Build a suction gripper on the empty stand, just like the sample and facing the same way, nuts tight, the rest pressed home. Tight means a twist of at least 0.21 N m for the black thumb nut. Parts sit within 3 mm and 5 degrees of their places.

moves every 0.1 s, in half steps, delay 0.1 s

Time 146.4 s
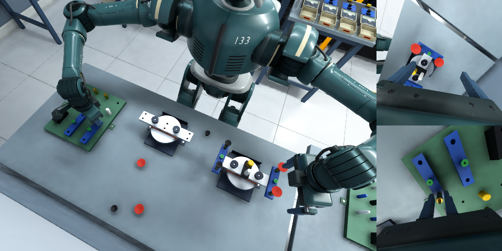C563 R418681342500600500424500565023e409619417 L576639273500600500490500401110e640606307

R502458518
R503458542500498500504
R505474566
R506496585
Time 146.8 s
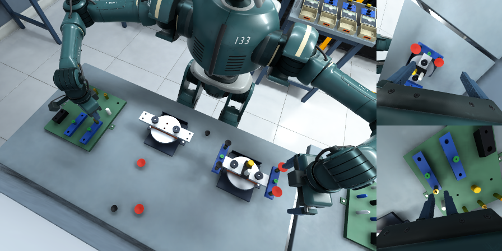C563 R419673347500600500423500564027e409616422 L576639273500600500490500401110e640606307

R508508592
R508508589
R506510576
R505512561
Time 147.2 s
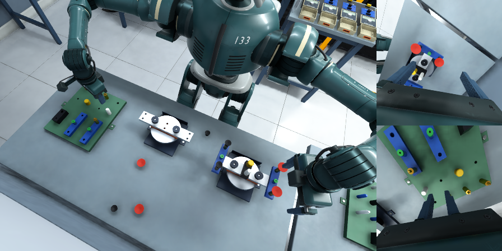C563 R420674368499600500423500564027e414610445 L576639273500600500490500401110e640606307

R503516537
R500516517
R500512506
hold
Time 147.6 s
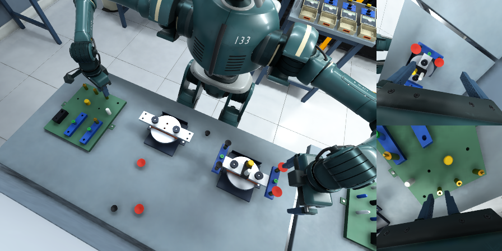C563 R421677375500600500423500564027e416608449 L576639273500600500490500401110e640606307

R500500500
hold
hold
R499512499
R500524497500498500500
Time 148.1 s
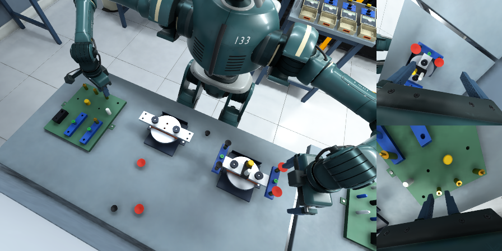C563 R421678375500600500423500564027e416608449 L576639273500600500490500401110e640606307

R501530499
R500528500
R500522500
R500514500
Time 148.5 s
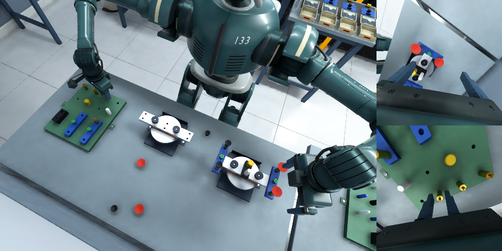C563 R421683375500600500423500563027e415609448 L576639273500600500490500401110e640606307

R500508500
hold
hold
R500498500500500500473
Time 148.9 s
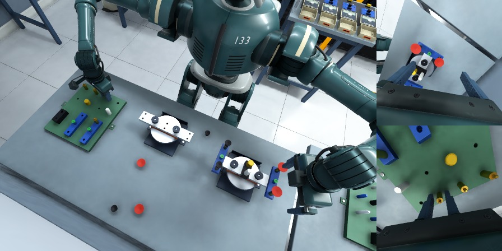C563 R421685375500600500423500563027e415609447 L576639273500600500490500401110e640606307

hold
hold
hold
hold
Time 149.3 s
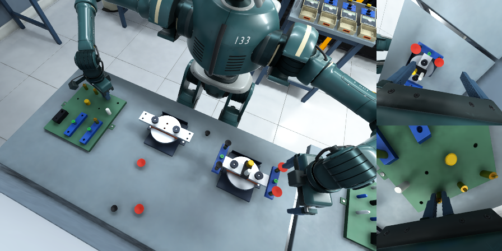C563 R421685375500600500423500563013e415609447 L576639273500600500490500401110e640606307

hold
R500492500
R499484499
R493476484
R486472466
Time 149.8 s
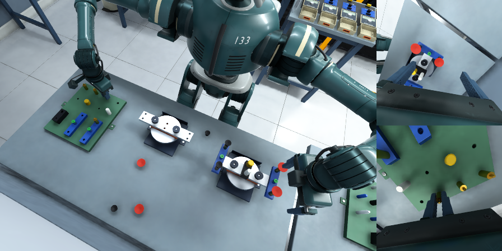C563 R421683375500600500423500563012e415609448 L576639273500600500490500401110e640606307

R471478441
R460486421501502501500
R458490411e478526414
R461490408e484520411
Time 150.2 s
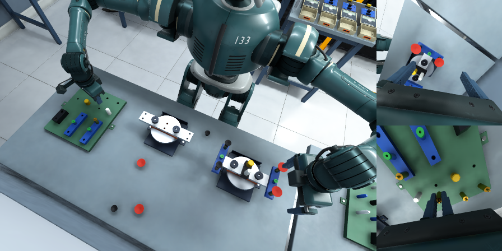C563 R415678363500600500423500564012e412613437 L576639273500600500490500401110e640606307

R463488407e489514411
R468488407
R480488407
R494486410
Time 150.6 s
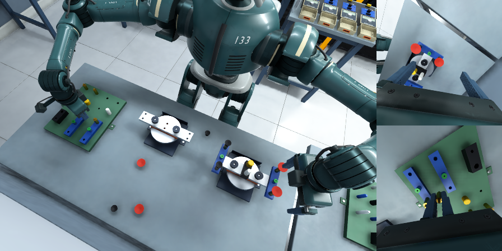C563 R407676342500600501423499564012e409617417 L576639273500600500490500401110e640606307

R511488424501502501500
R519492440
R517504463
R508514483
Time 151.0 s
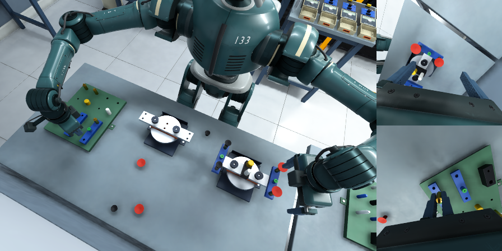C563 R408673325499600502424498565012e411619400 L576639273500600500490500401110e640606307

R504518496
R501516499
hold
hold
